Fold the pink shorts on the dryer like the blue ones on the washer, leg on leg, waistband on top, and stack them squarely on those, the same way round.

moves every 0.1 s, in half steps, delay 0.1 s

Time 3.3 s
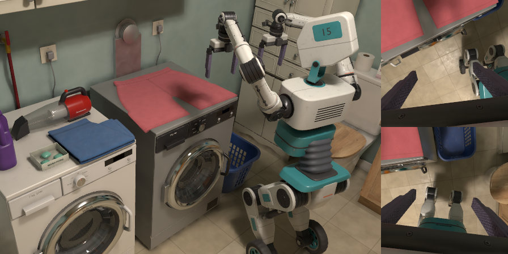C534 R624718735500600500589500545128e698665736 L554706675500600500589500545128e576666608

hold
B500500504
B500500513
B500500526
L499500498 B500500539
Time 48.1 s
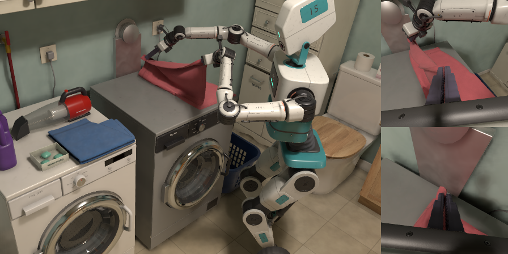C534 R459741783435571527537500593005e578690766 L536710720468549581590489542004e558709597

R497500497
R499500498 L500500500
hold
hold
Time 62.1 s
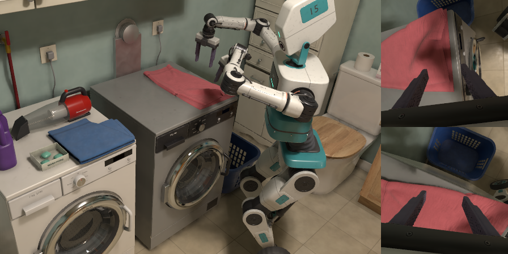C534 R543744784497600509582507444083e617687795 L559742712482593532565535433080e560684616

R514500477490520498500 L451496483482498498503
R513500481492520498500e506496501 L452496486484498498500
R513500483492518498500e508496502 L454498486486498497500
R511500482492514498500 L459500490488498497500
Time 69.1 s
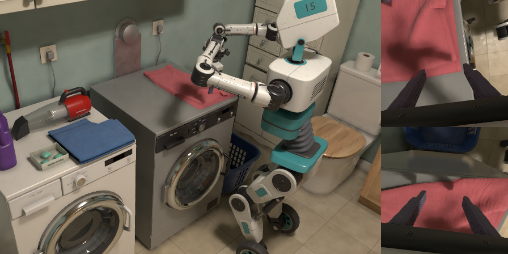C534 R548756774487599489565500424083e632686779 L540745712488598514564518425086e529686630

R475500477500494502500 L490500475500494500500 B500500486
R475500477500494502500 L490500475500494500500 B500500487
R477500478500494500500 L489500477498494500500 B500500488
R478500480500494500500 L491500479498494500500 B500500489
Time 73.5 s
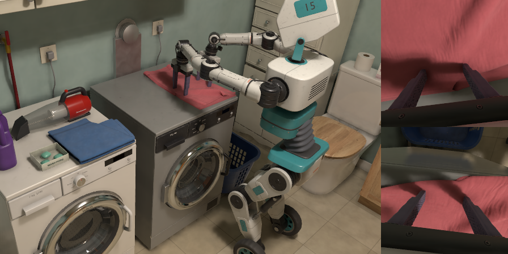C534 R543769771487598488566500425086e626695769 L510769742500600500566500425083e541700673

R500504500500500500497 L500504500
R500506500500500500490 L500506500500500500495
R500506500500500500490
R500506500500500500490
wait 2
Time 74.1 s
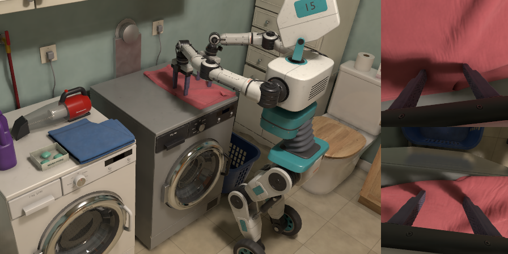C534 R543769771487598489566500425086e627695770 L510769742500600500566500425083e540700673

hold
hold
R500506500500500500503
hold
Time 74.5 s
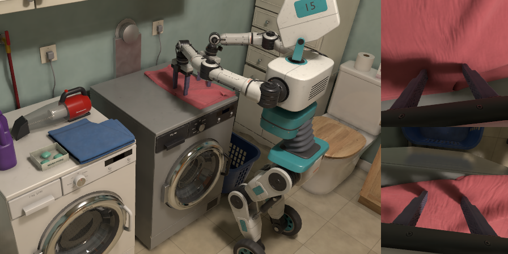C534 R543769771487598489566500425076e627695770 L510769742500600500566500425078e540700673

hold
R500506500500500500492 L500506500500500500493
hold
hold
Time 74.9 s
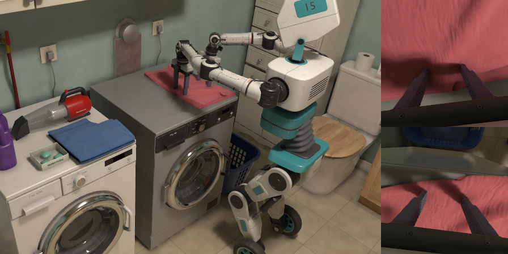C534 R544769771486598489566501425079e627695770 L510769742500600500566500425071e540700673

hold
hold
hold
R498506500500500498494 L500506500500500500494
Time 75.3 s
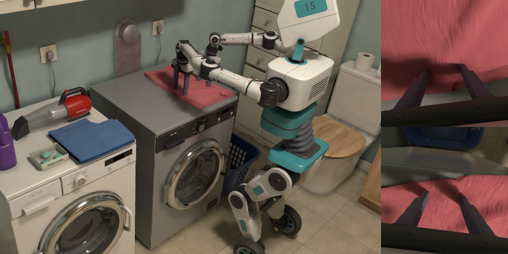C534 R544769771486598489566500425071e627695770 L510769742500600500566500425071e540700673

hold
hold
hold
hold
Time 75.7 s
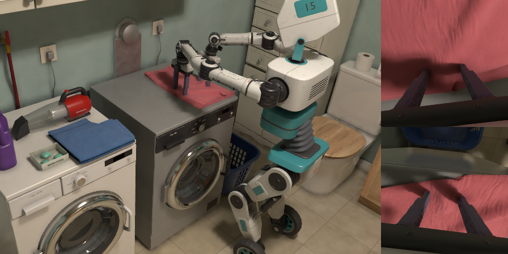C534 R543769771487599489566500425066e626695769 L510769742500600500566501425066e540700673

hold
R500504500498500500494 L498506501498500500494
hold
L500506500
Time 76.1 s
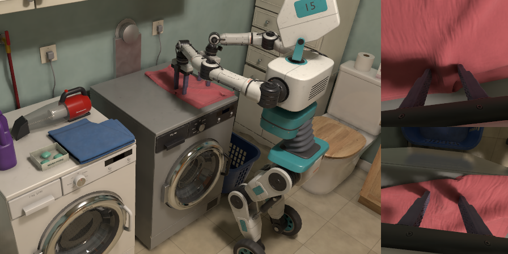C534 R544769771487599488566500425065e626695769 L510769742500600500566500425060e541700674

R500506500500500500500
hold
hold
R500506500500500500493 L500506500500500500493
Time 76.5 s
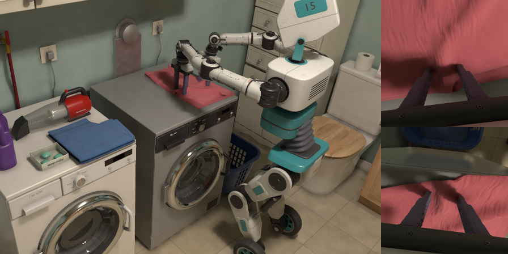C534 R543769771487598489566500425060e626695770 L510769742500600500566500425060e541700674

hold
hold
hold
R500506500500500500494 L500506500500500498494
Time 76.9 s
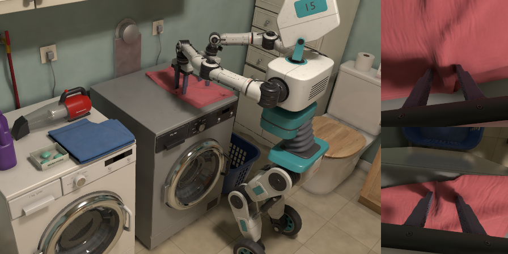C534 R544769771487598489566500425053e627695770 L510769742499600500566500424053e541700674

hold
hold
R498506500498500500494 L498506500500498500494
hold
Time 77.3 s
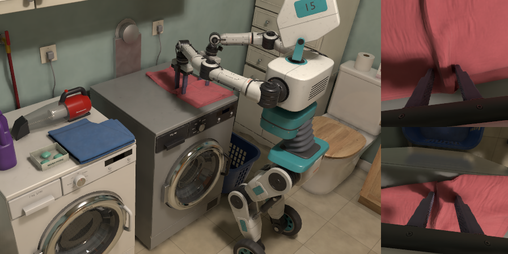C534 R544769771486598489566500425042e627695770 L510769742500600500566500425042e540700673

hold
hold
R500506500500500498493 L500506498498500500493
hold
R500506500500500500500 L498506500
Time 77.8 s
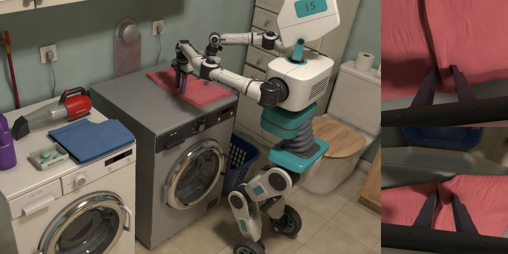C534 R543769771487599489566500425035e626695770 L510769742500600500566500425035e541700673

hold
R500506500500500500494 L500506500500500500494
hold
hold
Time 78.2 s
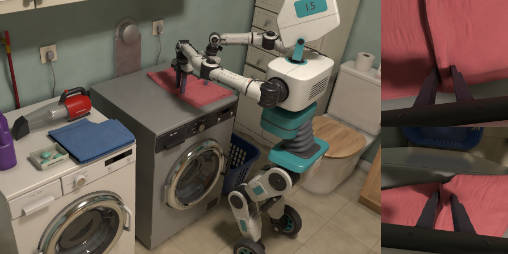C534 R544769771487598489566500425029e627695770 L510769742500600500566500425030e540700673

hold
R498506500500500500493 L500506498500500500493
hold
L498506500
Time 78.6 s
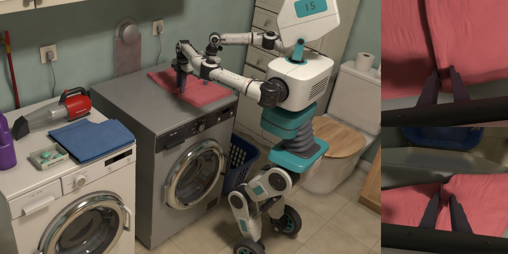C534 R543769771487598489565500424023e627695770 L510769742499600501566501425023e540700673

hold
R500506500498498500494 L500506500498500500493
hold
R500506500500500500500
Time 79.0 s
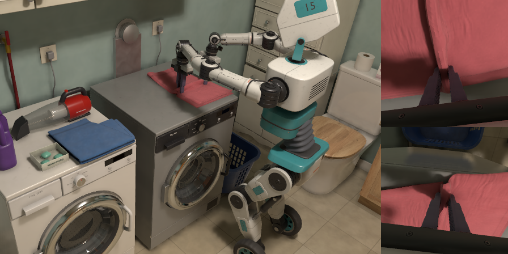C534 R544769771487598488566500425018e627695770 L510769742500600500566500425017e541700673

hold
R500506500500500498493 L498506500500500500493
hold
hold
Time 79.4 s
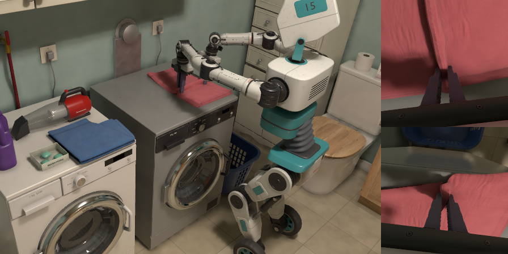C534 R544769771487598489566500425012e627695770 L510769742500600500566500425013e540700673

hold
R500506500500500500495 L498506501500500498493
L498506501500500498493
L500506500
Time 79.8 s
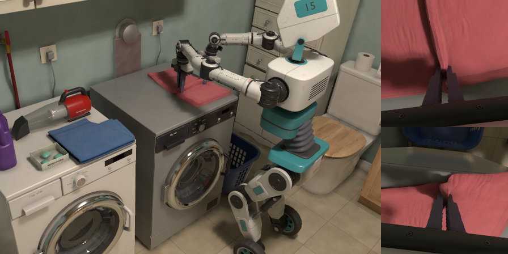C534 R543769771487598489566500425008e627695770 L510769742500600500566500424010e541701673

hold
L498506500500500502495
hold
hold
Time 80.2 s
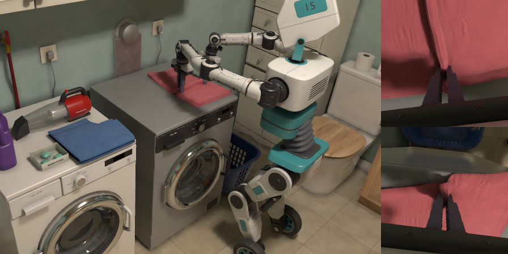C534 R544769771487598489566500425008e627695770 L510769742500600500566500424010e540700673

hold
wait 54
R500494500 L498496500
R500482500 L500484500
R500472498 L500470498
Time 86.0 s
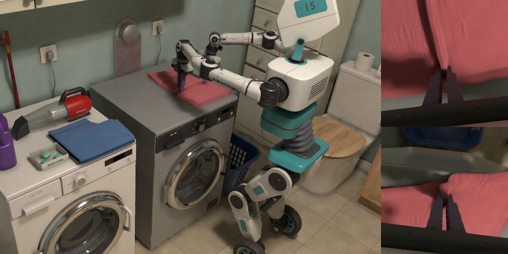C534 R543767771487598489566500425008e627694770 L510768742500600500566500425010e540700673

R503464497 L503462497
R503458497 L503458497e498474493
R503456497501500502500 L503458497502498500500e494470490
R503456497503500503500 L503454497503498503500
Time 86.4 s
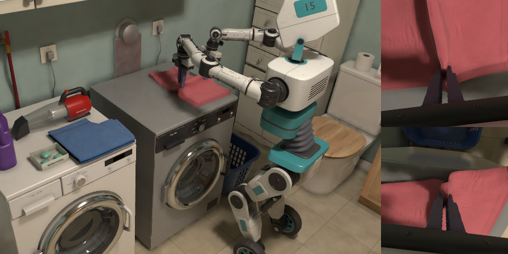C534 R544758770486598489566501425007e628690770 L511759742499600501566501425010e539694671

R505454497505498503500 L503454495503500503500
R505454495505498503500 L506456493503500503500
R505456495503500503500 L506456493503500503500
R505458495503500503500 L506460493503500503500
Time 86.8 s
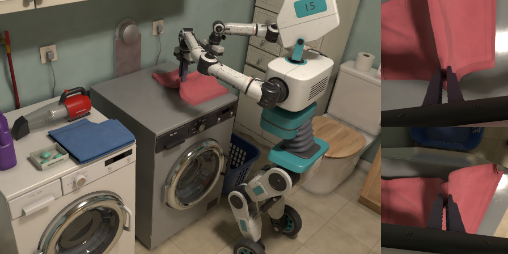C534 R545748769484598493566505425007e631684772 L512749740496600504566505425010e537689666

R505462495503500503500 L505462495503500503500
R505468495501500502500 L505470495503500503500
R503476497501500502500 L503474495
R502486499 L503486497
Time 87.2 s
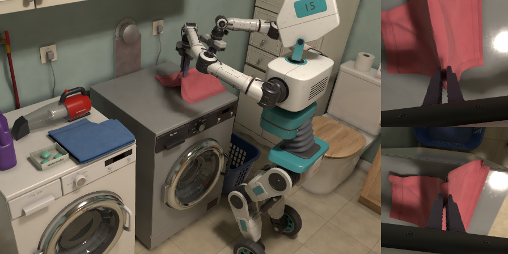C534 R546741768482598495566508425007e633680772 L513742739494600506566508425010e535686663

hold
hold
R500500500
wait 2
R500484498503498505500 L500484498505498505500
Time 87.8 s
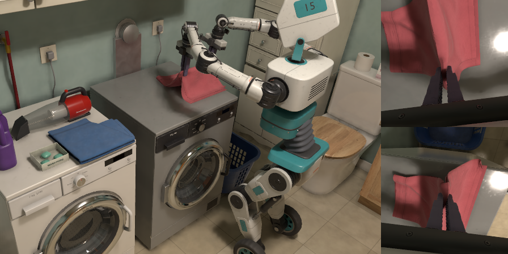C534 R546741768482598495566508425007e634679772 L513741739495600506566508425010e535686663

R503468497508498508500 L503468497508498508500
R505456495510498509500 L506456493510498509500
R506454493512498509500 L508454492512498509500e489472462
R508450494514498512500e530460503 L508450492512500511500
